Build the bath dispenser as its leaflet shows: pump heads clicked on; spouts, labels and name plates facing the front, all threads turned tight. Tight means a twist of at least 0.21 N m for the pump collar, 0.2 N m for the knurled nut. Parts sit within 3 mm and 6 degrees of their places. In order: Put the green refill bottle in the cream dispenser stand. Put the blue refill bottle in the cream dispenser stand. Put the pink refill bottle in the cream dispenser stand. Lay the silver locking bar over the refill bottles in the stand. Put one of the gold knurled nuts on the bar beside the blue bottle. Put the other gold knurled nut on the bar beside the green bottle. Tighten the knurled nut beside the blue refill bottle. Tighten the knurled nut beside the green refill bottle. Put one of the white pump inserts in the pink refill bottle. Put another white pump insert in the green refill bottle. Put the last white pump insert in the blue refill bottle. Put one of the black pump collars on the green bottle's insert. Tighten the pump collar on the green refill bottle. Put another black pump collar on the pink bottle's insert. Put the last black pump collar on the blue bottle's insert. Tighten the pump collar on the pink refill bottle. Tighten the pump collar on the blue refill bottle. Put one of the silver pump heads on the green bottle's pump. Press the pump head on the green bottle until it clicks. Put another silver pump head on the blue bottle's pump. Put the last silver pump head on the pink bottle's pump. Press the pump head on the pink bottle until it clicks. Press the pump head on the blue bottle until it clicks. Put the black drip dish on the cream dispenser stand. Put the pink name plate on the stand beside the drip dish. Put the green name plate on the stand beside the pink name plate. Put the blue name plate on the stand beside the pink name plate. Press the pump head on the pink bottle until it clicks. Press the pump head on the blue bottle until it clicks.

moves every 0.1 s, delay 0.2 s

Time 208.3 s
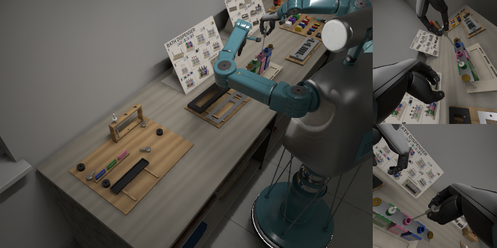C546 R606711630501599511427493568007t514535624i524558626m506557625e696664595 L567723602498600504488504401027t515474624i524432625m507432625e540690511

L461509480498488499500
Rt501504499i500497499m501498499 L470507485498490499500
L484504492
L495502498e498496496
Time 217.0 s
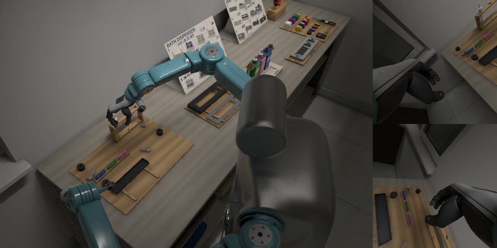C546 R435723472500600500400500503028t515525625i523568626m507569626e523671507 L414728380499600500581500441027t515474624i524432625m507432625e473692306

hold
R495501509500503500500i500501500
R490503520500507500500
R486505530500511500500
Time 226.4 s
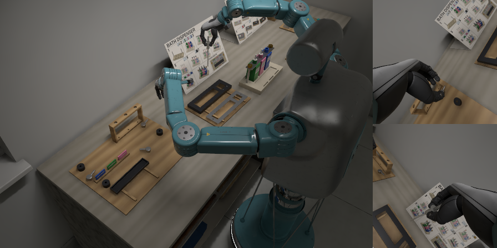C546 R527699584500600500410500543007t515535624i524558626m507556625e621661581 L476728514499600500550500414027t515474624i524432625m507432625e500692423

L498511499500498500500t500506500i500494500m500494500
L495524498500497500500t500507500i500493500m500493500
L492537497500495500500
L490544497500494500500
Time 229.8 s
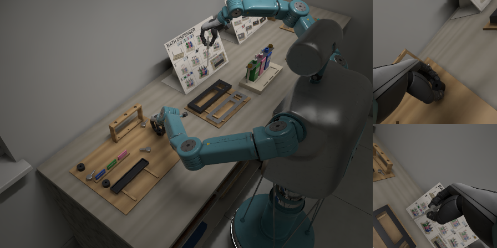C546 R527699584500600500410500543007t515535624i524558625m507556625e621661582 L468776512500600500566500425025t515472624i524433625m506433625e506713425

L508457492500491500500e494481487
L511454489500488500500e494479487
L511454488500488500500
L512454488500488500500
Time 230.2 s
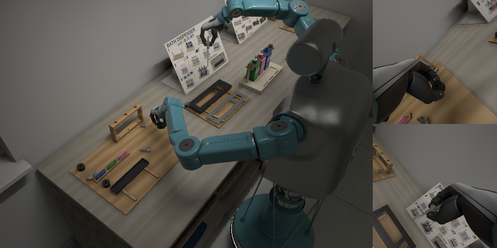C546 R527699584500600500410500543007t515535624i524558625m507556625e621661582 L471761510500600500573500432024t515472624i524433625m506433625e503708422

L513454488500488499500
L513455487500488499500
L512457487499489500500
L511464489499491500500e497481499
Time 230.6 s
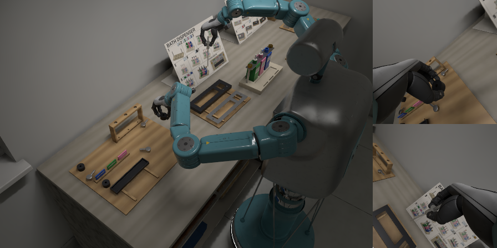C546 R527699584500600500410500543007t515535624i524558625m507556625e621661582 L476741504500600501584500446024t515472624i524433625m506433625e502700417

L509473492499493499500
L505485496
L501495499500499500500
hold
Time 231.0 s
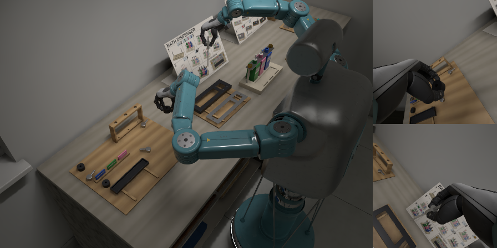C546 R527699584500600500410500543007t515535624i524558626m507556625e621661582 L480727500500600500590500457024t515472624i524433625m506433625e501693416

L500500500
hold
B500495496
B501485490
L501500502 B501474483
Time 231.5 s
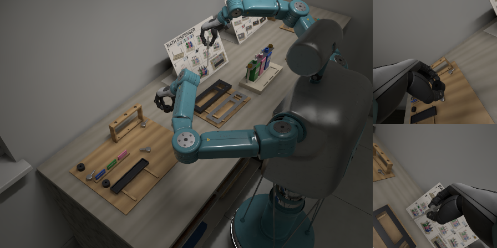C546 R527699584500600500410500543007t515535624i524558625m507556625e621661582 L480727500500600500590500457024t515472624i524433625m506433625e500693416

B501464476
B500456470
B500448465
Li498511497 B501442461
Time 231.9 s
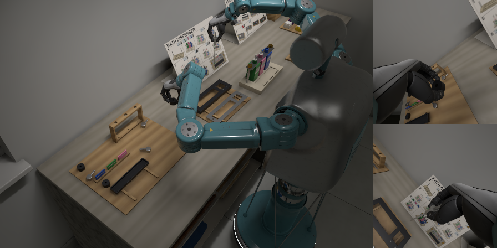C546 R539699597500600500412500547007t515535624i524558626m507556625e633661590 L488727515500600500588500453024t515472624i524433625m506433625e505693431

B501438458
B500435456
B500434455
B500435455
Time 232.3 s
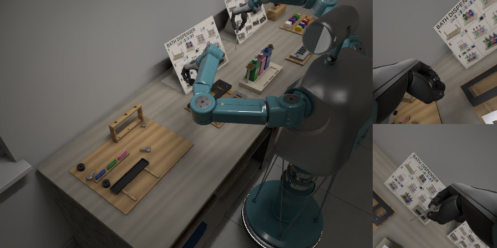C546 R572699626500600500418500557007t515535624i524558626m507556625e664661608 L511727551500600500582500443024t515472624i524433625m506433625e518693466

B500438457
B500442460
B500448464
B501455469
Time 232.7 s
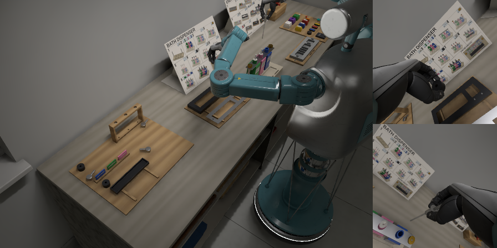C546 R614699655500600500427500568007t515535624i524558626m507556625e703661624 L544727589500600500573500432024t515472624i524433625m506433625e538693503

B501463475
B501472481
B500482488
B500493495
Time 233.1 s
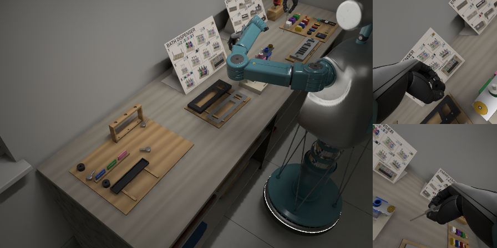C546 R646699672499600500434500575007t515535624i524558625m507556625e731661632 L570727613500600500566500425024t515472624i524433625m506433625e555693528

hold
hold
hold
hold
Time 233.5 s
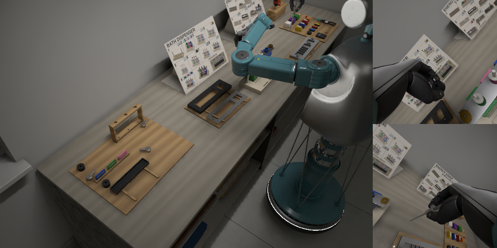C546 R653699674500600500436500576007t515535624i524558625m507556625e738661634 L576727617500600500565500424024t515472624i524433625m506433625e560693533

hold
hold
R489500491501497500500
R478501481501494500500
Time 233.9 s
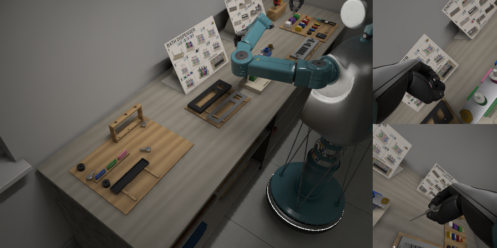C546 R653699674500600500436500576007t515535624i524558625m507556625e738661634 L576727617500600500565500424024t515472624i524433625m506433625e560693533

R466502471502492500500
R460503466502490500500
R457505463502489501500
R457507463503489501500
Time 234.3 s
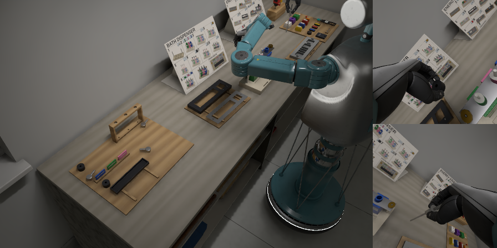C546 R644700668500600502430498572007t515535624i524558626m507556625e733661633 L576727617500600500565500424024t515472624i524433625m506433625e560693533

R458509463503489501500
R461513466502490501500
R471519476501492501500
R484523487501495501500e490507499
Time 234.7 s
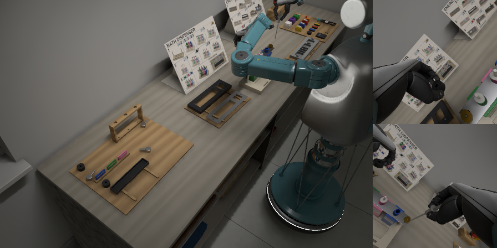C546 R626702652499600506419495559007t515535624i524558626m507556625e719661632 L576727617500600500565500424024t515472624i524433625m506433625e560693533

R494517495
R499507498
hold
Lt501482495
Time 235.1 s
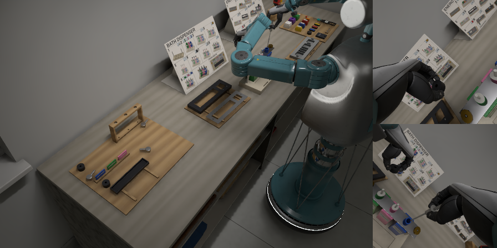C546 R617710645497600507415494552007t515535624i524558626m507556625e713663631 L576727617500600500565500424024t515472624i524433625m506433625e560693533

R500500501
hold
hold
hold
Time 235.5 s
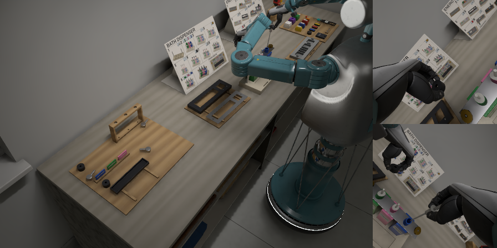C546 R617711645497600507415494552007t515535624i524558626m507556625e713664631 L576727617500600500565500424024t515473624i524433625m506433625e560693533

hold
hold
R499500499
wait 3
R500501498
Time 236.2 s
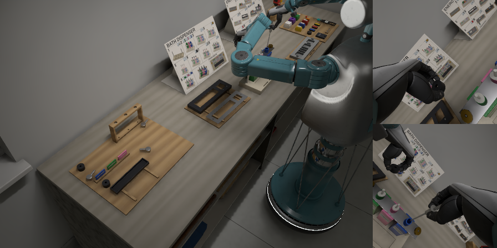C546 R617711645497600507415494552007t515535624i524558626m507556625e713664631 L575727617500600500565500424024t515473624i524433625m506433625e560693533

R500504497501499500500
R500514497
R500527499
R500540500
R500548500
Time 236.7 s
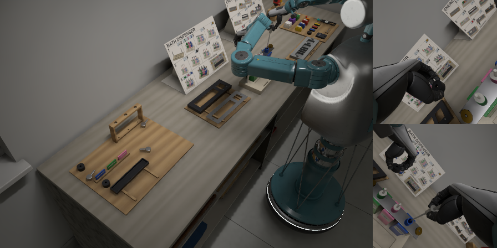C546 R617713644497600508415493552007t515535624i524558625m507556625e713665631 L575727617500600500565500424024t515473624i524433625m506433625e560693533

R501546500
R500537500
R500525500500500501500
R500516500
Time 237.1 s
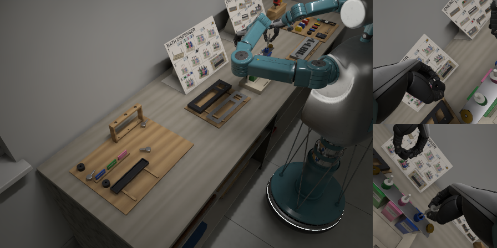C546 R617732644497600508415493552007t515535624i524558626m507556625e712673633 L575727617500600500565500424024t515473624i524433625m506433625e560693533

R500510500
R500509500
hold
R500502500
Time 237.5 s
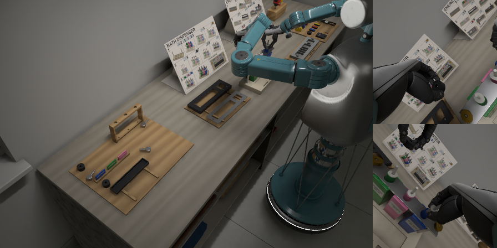C546 R617740644496600508415493552007t515535624i524558626m507556625e711678634 L576727617500600500565500424024t515473624i524433625m506433625e560693533

hold
hold
Rt500503499i500497499m500499500
Rt501500500i500499500m500499500
Rt500499500i500501500m500501500
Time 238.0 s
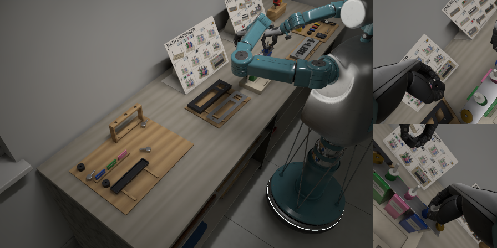C546 R617741644496600508415493552007t515535624i524558626m507556625e711679634 L576727617500600500565500424024t515473624i524433625m506433625e560693533

Rt500499500i500502500m500502500
Rt500498500i500503500m500503500
Rt500497500i500503500m500504500
Rt500491500i500508500m500510500
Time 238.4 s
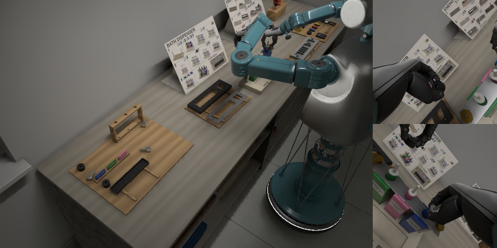C546 R617741644496600508415493552011t515533624i524560626m507558625e711679634 L575727617500600500565500424024t515473624i524433625m506433625e560693533

hold
Rt500495500
hold
hold
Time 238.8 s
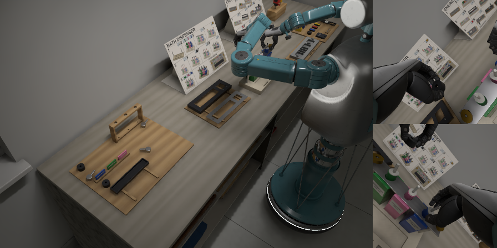C546 R617741644496600508415493552027t515526624i524567626m507567625e711679634 L575727617500600500565500424024t515473624i524433625m506433625e560693533

hold
hold
hold
R500492500
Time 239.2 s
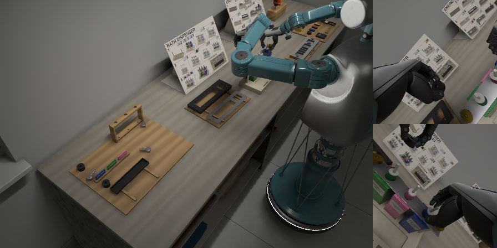C546 R617741644496600508415493552028t515525624i524568626m507568625e711679634 L576727617500600500565500424024t515473624i524433625m506433625e560693533

R500479500
R502465502500501500500 L505497500500496500500
R506455505499503499500 L515493499501490500500
R517458514498506499500 L524490499501485500500
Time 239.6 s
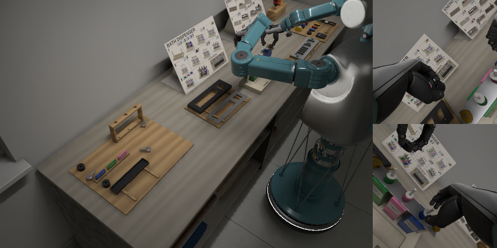C546 R617735644496600508415492552028t515525624i524568626m507568625e712677634 L576727617500600500565500424024t515473624i524433625m506433625e560693533

R530472526498509499500 L528490499500483500500
R540487534497510499500 L530494500500482500500e515492528
R543496537497511499500 L530498500501482500500e515486526
R543501537497511499500 L525506499501482501500e515486524
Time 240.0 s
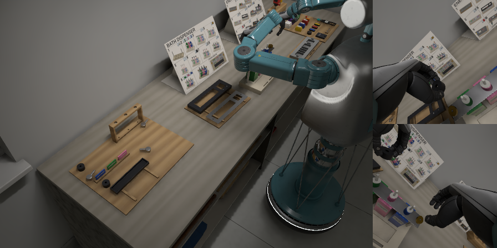C546 R626721652498600506420495560028t515525624i524568626m507568625e718669634 L586723617500600501580501440024t515473624i524433625m506433625e563692541

R543505537497510499500e532502503 L518516499500482501500e514493520
R539506534498509499500 L511525500500486500500e511497514
R532506528498508499500 L505529500500493500500e505497506
R521505518498506499500 L501524499e501495502
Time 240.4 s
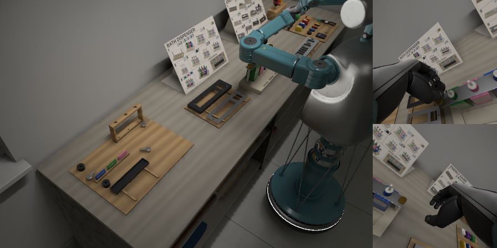C546 R645722667500600502431499572028t515525624i524568626m507568625e733669636 L595727617499600502593502463024t515473624i524433625m506433625e570687551

R509502508 L499513500e499494499
R502500502 Le500493500
L500500500
Le500495500
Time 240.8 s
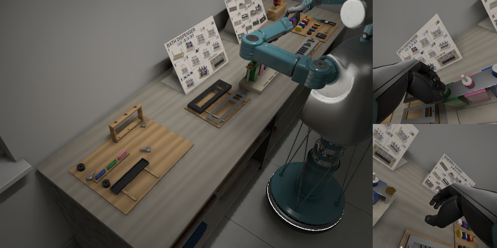C546 R653723674500600499436501577028t515525624i524568626m507568625e739670636 L596736617499600502594502466024t515473624i524433625m506433625e571685553

hold
L500500500
hold
hold
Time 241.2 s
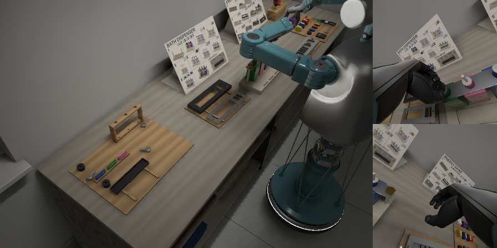C546 R653723674500600500436501577028t515525624i524568626m507568625e739670636 L596736616499600502594502466024t515473624i524433625m506433625e571683553

hold
L500500500501500499500
L500502500
L500504500
L500505500
L500505500
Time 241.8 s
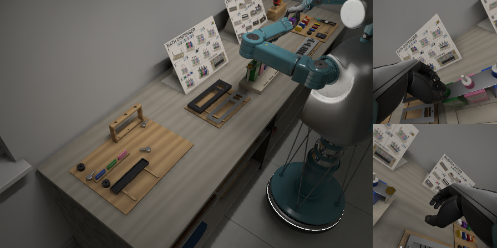C546 R653723673500600500436501576028t515525624i524568626m507568625e739670636 L596736616500600503594501466024t515473624i524433625m506433625e571684552

L500506500
L500506500
L500506500
L500506500
